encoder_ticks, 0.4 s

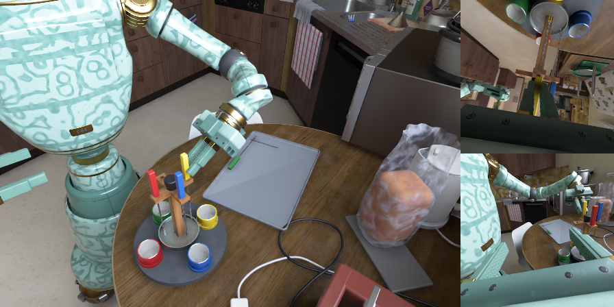R joints 30 48 -35 107 -68 79 -110, 376 -107 262, -22 97 -7, 97 22 11, 110. L joints 45 47 -34 97 126 -82 -32, 508 174 232, 12 -82 -56, 99 15 0, 11. Torso joints 327. Base. Camera 938 8 648, -65 41 -64, 52 85 1
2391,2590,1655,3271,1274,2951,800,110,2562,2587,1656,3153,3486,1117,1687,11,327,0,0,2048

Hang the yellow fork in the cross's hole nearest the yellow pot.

2391,2590,1655,3271,1274,2951,799,110,2560,2584,1655,3151,3483,1119,1684,26,327,0,0,2048
